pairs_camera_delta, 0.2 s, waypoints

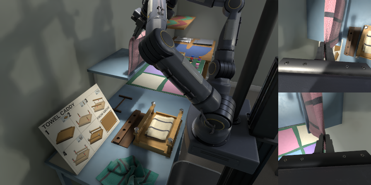R 115 -455 1133, -49 59 64, -77 -64 0, 5. L -17 -295 883, -41 49 77, 76 64 0, 4. Base. Camera 794, 0 -84 -54

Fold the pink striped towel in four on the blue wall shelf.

R: position x=-13 y=-3 z=+6 rotation rx=+0.0 ry=+0.0 rz=+0.1 grip=+2 | L: position x=-14 y=-3 z=+5 rotation rx=+0.3 ry=-0.1 rz=+0.1 grip=-3 | base forward=+0 left=+1 turn_left=+0.0
